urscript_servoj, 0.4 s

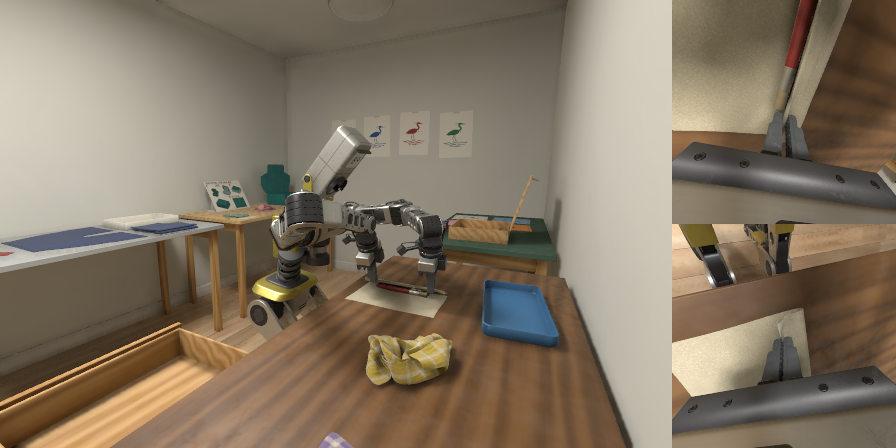R joints 121 45 -112 138 -76 53 -92, 288 -65 835, 4 38 -93, 1 93 38, 2. L joints 99 -17 -97 46 95 -104 60, 478 -70 835, 0 28 -96, 1 96 28, 7. Torso joints 238. Base. Camera 669 -1086 1203, -45 88 -17, 89 46 0
servoj([2.1050, 0.7921, -1.9571, 2.4122, -1.3295, 0.9220, -1.6077]) # right
rq_move(251) # right
servoj([1.7314, -0.2984, -1.6902, 0.7960, 1.6547, -1.8128, 1.0523]) # left
rq_move(239) # left
set_torso([0.238])
set_base([0.000, 0.000, 0.0000])

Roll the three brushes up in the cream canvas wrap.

servoj([2.1041, 0.8192, -1.9626, 2.4199, -1.3288, 0.9304, -1.6273]) # right
rq_move(248) # right
servoj([1.7271, -0.3177, -1.6834, 0.7650, 1.6537, -1.8085, 1.0423]) # left
rq_move(245) # left
